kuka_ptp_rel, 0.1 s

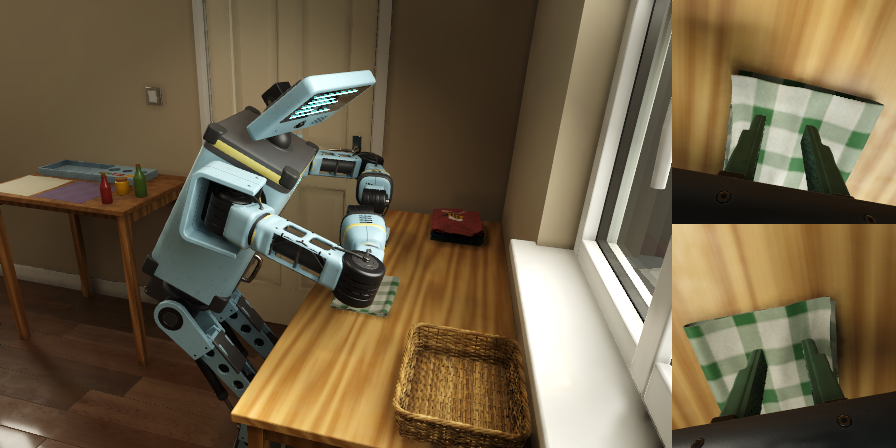R joints 101 21 -87 122 76 -95 17, 348 -36 837, -3 0 -100, -99 12 3, 34. L joints 107 37 -92 125 80 -88 -10, 375 124 837, -3 1 -100, 99 -15 -3, 34. Torso joints 387. Base. Camera 427 -1261 1508, -10 92 -37, 99 12 3

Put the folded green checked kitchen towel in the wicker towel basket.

R: PTP_REL {A1 0.16, A2 0.15, A3 0.48, A4 -2.58, A5 0.66, A6 0.32, A7 -2.71}
R: GRIP(35.8)
L: PTP_REL {A1 0.06, A2 -1.12, A3 0.37, A4 -3.36, A5 0.93, A6 -0.15, A7 -2.27}
L: GRIP(36.1)
